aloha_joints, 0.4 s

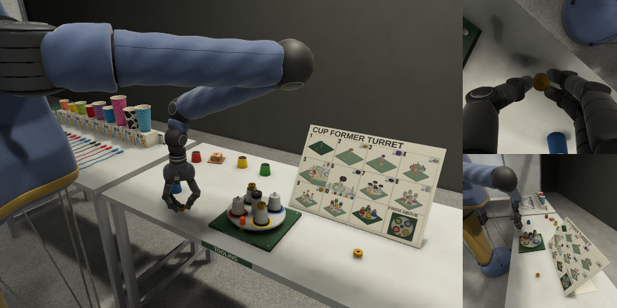R joints 87 41 -120 129 -65 -22 49, 500 -193 48, 0 0 -100, -56 83 0, 17, tips 0 -21 177, 15 19 178, -15 18 178. Torso joints 840. Base. Camera -248 -944 710, 75 53 -40, 57 -82 -2
[1.516, 0.721, -2.096, 2.245, -1.140, -0.382, 0.854, 0.11, 0.000, -0.021, 0.177, 0.015, 0.019, 0.178, -0.015, 0.018, 0.178, 0.840, 0.000, 0.000, 0.000]

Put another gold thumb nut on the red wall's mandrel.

[1.610, 0.824, -2.119, 2.259, -1.139, -0.303, 0.471, 0.02, 0.000, -0.011, 0.173, 0.015, 0.011, 0.176, -0.015, 0.011, 0.176, 0.834, 0.000, 0.000, 0.000]
